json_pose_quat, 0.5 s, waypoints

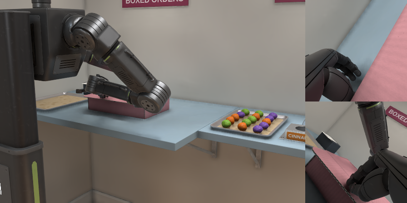R 394 41 942, 52 30 -80, 70 39 60, 0, tips 12 37 102, 19 42 106, 3 42 105, -10 42 102, -23 44 92. L 702 19 872, 5 -2 -100, -91 42 -6, 30, tips 13 -18 104, 17 -61 106, 3 -61 105, -11 -61 103, -23 -62 92. Base. Camera -760 -1003 1262, 81 54 -22, 55 -83 0
{"right": {"position": [0.394, 0.041, 0.942], "rotation": [0.157, 0.479, 0.820, 0.273], "gripper": 0.000, "thumb": [0.012, 0.037, 0.102], "index": [0.019, 0.042, 0.106], "middle": [0.003, 0.042, 0.105], "ring": [-0.010, 0.042, 0.102], "little": [-0.023, 0.044, 0.092]}, "left": {"position": [0.702, 0.019, 0.872], "rotation": [0.016, -0.540, 0.841, -0.023], "gripper": 0.030, "thumb": [0.013, -0.018, 0.104], "index": [0.017, -0.061, 0.106], "middle": [0.003, -0.061, 0.105], "ring": [-0.011, -0.061, 0.103], "little": [-0.023, -0.062, 0.092]}, "base": [0.000, 0.000, 0.000]}

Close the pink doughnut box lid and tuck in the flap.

{"right": {"position": [0.396, 0.041, 0.915], "rotation": [0.154, 0.487, 0.819, 0.261], "thumb": [0.012, 0.039, 0.102], "index": [0.019, 0.041, 0.105], "middle": [0.003, 0.040, 0.104], "ring": [-0.010, 0.041, 0.102], "little": [-0.023, 0.043, 0.092]}, "left": {"thumb": [0.013, -0.018, 0.105], "middle": [0.004, -0.061, 0.105]}}
